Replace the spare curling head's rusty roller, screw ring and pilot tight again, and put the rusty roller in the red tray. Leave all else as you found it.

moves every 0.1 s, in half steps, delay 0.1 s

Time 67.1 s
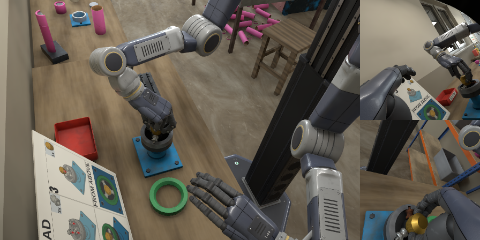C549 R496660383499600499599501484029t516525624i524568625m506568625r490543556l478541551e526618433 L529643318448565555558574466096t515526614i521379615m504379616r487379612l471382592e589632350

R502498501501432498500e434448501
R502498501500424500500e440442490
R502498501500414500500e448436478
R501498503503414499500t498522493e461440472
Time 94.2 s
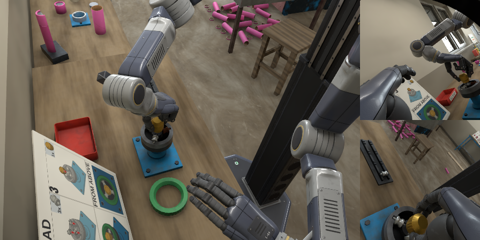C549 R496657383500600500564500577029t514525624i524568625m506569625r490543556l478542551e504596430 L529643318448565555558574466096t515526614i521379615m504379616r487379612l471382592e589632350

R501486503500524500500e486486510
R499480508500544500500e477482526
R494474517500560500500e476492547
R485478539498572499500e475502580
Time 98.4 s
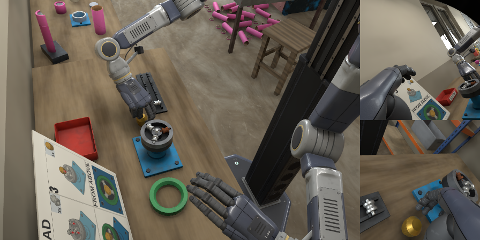C549 R482681414500600500576500435055t515512624i524581625m506581625r490540566l479539560e516615475 L529643318448565555558574466096t515526614i521379615m504379616r487379612l471382592e589632350

R502410501e488482523
R501416503
R502434501
R502456501
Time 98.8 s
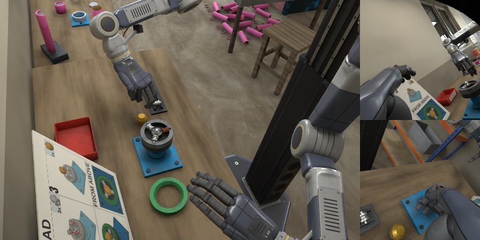C549 R482663414500600500576500435055t515512624i524581625m506581625r490540566l479539560e514612480 L529643318448565555558574466096t515526614i521379615m504379616r487379612l471382592e589632350

R502478501
hold
hold
hold
hold
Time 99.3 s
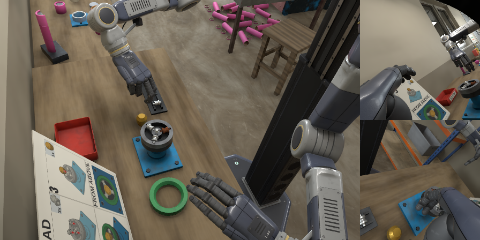C549 R482659414500600500576500435055t515512624i524581625m506581625r490540566l479539560e514611481 L529643318448565555558574466096t515526614i521379615m504379616r487379612l471382592e589632350

hold
R504500499
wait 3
Rt500499500i499502500m500499500
Rt500494501i498509501m499486494
Rt500485501i495517501m499473480
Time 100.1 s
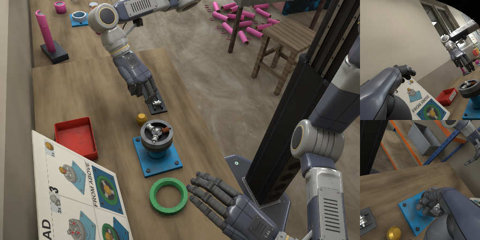C549 R482659414500600500576500435055t515511624i524582625m506581625r490540566l479539560e514611480 L529643318448565555558574466096t515526614i521379615m504379616r487379612l471382592e589632350

Rt500480499i494520499m500467462
Rt500482498i494515497m501476460
Ri496507497m501489470
hold
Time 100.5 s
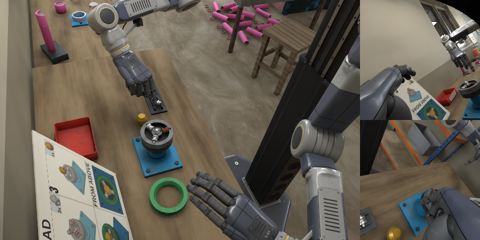C549 R482659414500600500576500435069t515491624i517603625m506545585r490540566l479539560e514611480 L529643318448565555558574466096t515526614i521379615m504379616r487379612l471382592e589632350

Ri499502499m500499494
hold
hold
R512492483500510500500t500513501i500492500
R525488462500520500500t500517501i500488500
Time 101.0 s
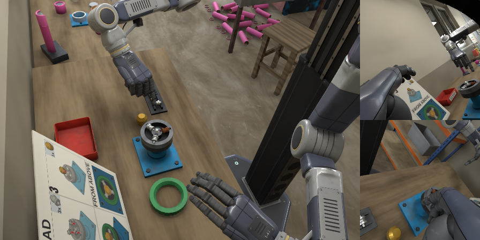C549 R482659414500600500576500435070t515488623i516602625m506543575r490540566l479539560e514611480 L529643318448565555558574466096t515526614i521379615m504379616r487379612l471382592e589632350

R541484442500530500500
R552480427500538500500t500513500i500489500e527524490
R558476416499544502500t500514500i500487500
R558476414499544502500t500514500i500487500
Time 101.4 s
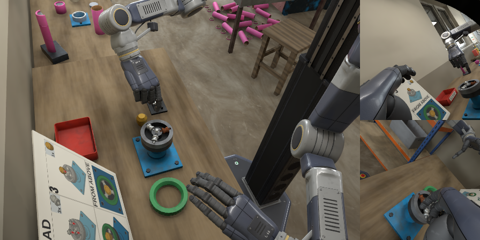C549 R490656402500600500561500421046t515505624i516589625m506543575r490540566l479539560e518615479 L529643318448565555558574466096t515526614i521379615m504379616r487379612l471382592e589632350

R550488426500538500500t500512500i500488500
R540504444500530500500t500509500i500488500
R523522470498518499500t500508500i500489500
R507532492t500508500i500495500
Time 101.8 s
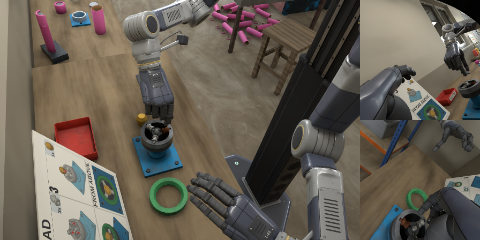C549 R500653386500600501536501407023t515520624i516573625m506543575r490540566l479539560e523620474 L529643318448565555558574466096t515526614i521379615m504379616r487379612l471382592e589632350

R501524503t500502500i499495500
Rt500503500
hold
Rt501512498i502489497m500500498r500500498l500500498
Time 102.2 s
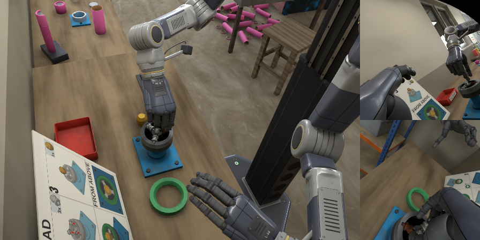C549 R501658384500600500534500406014t515526624i515566626m506543575r490540566l479539560e526622473 L529643318448565555558574466096t515526614i521379615m504379616r487379612l471382592e589632350

R501500503t500502499i501497499m500501500r499500500l501500500
R499512502t500508498i501491498m500501498r500500498l500500499
R499526502t499496501i498506501m500500501r500500501l500500501
R499526502i499505501
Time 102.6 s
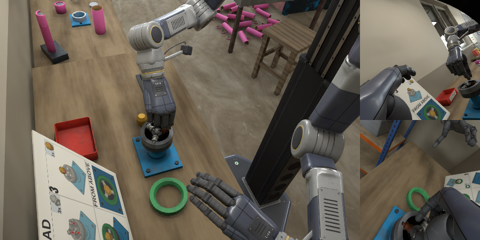C549 R501659384500600500534500406005t516532623i516560624m506544574r490540565l479539559e527622473 L529643318448565555558574466096t515526614i521379615m504379616r487379612l471382592e589632350

R501522503m500500501
R502520501
R502518501
R502510501e497498503
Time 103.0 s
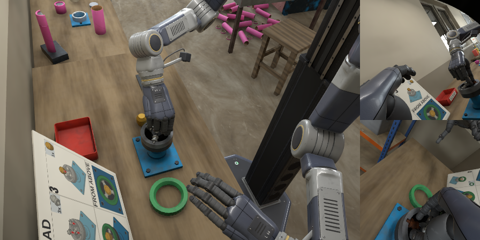C549 R501665384500600500534500406009t515529624i515564625m506544574r490540566l478539560e528623473 L529643318448565555558574466096t515526614i521379615m504379616r487379612l471382592e589632350

hold
R501500503
hold
Rt500504500i500498500
Rt500505500i500497500
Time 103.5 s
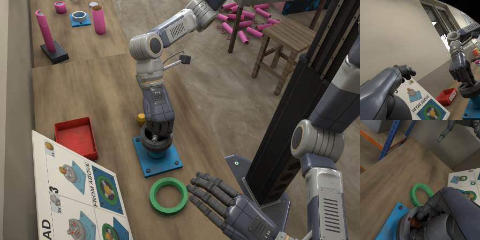C549 R501666384500600500534500406009t515529624i516564625m506544574r490540566l478539560e528623473 L529643318448565555558574466096t515526614i521379615m504379616r487379612l471382592e589632350

hold
Rt500499500i500499500
Rt501505499i501496499m500500499l501500499
Rt501510497i501491497m500500497r500500497l501500497
R502496501t502515496i502487496
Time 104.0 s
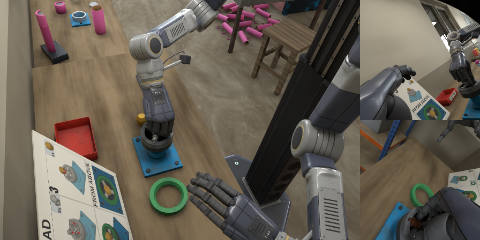C549 R501666384500600500534500406007t515531624i516562625m506544574r490540566l478539560e528623473 L529643318448565555558574466096t515526614i521379615m504379616r487379612l471382592e589632350

R502486501m500500497r500500497
R502474501t501512496i501490497m500500497r500500497l501500497
R499462502t500507498i500495499m500500497
R492456504497504501500t500505499i500496499m500500497r500500497
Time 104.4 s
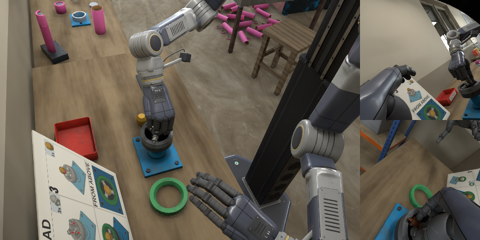C549 R501663384500600500534500406003t515534624i516561625m506544570r490540562l479539556e528623473 L529643318448565555558574466096t515526614i521379615m504379616r487379612l471382592e589632350

R466466506485516499500m500500497r500501497l500501498
R439480511471530499500m500500497
R420490513462540500500t501506498i501494498m500500497
R411496514460546501500t501507498i501493498r500501499l500501499
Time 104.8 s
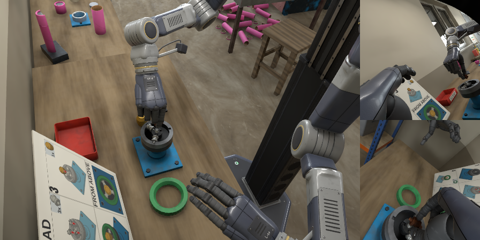C549 R493656385500599489522489403004t515534624i515561625m506544567r490541559l479540553e530624475 L529643318448565555558574466096t515526614i521379615m504379616r487379612l471382592e589632350

R409500514458546501500
R410504512457546502500t500509498i501492498r499501499l500501499
R412510511457546502500t500510497i501490497m500501499r499501498
R414518511461548502500t501512497i502489497m500501498l500501499
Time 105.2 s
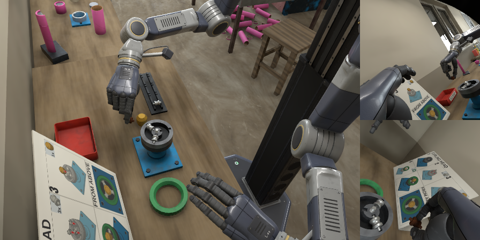C549 R473656386491591460490459409004t515534624i516561625m506544565r490542558l479541552e541628474 L529643318448565555558574466096t515526614i521379615m504379616r487379612l471382592e589632350

R416528510484552497500t501513496i502488496r500501498e501502492
R420534505505554491500t501514495i502486495l500500499e480496497
R430534500512552489500r500501499e470492494
R439534499514548490500e470492483
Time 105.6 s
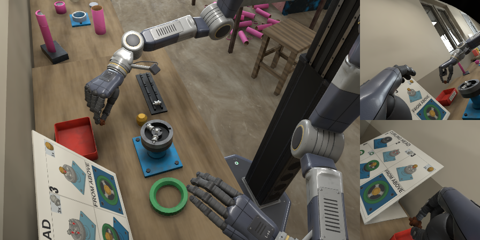C549 R454662388476586455457449426004t515534624i516561625m506545563r490542556l478542551e541629471 L529643318448566555558574466096t515526614i521379615m504379616r487379612l471382592e589632350

R442534497513546492500
R444532498513544492500
R448532497511540491500e485498432
R458526499510534495500
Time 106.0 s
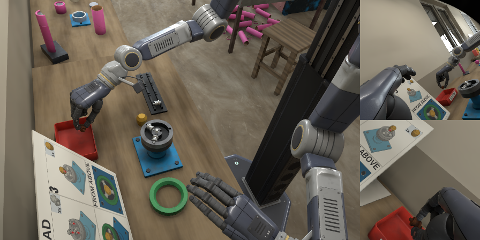C549 R440670389471592473430460441003t514534624i516560625m506545563r490543556l478542551e535627465 L529643318448566555558574466096t515526614i521379615m504379616r487379612l471382592e589632350

R472520497508524496500
R485508499504514499500
Rt502512497i502489497
Rt502510497i502490497
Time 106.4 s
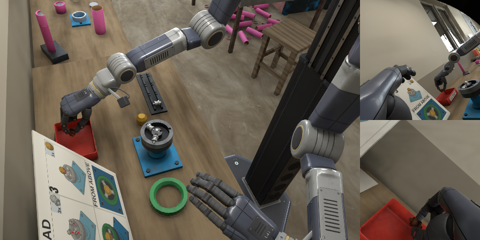C549 R433675389470594483418466453003t514534624i516560625m506545563r490543556l478542551e533627455 L529643318448565555558574466096t515526614i521379615m504379616r487379612l471382592e589632350

Rt501506499i501495499
Rm500500501r500500501l501500501
hold
R498510499503500492500m500499502r500499502
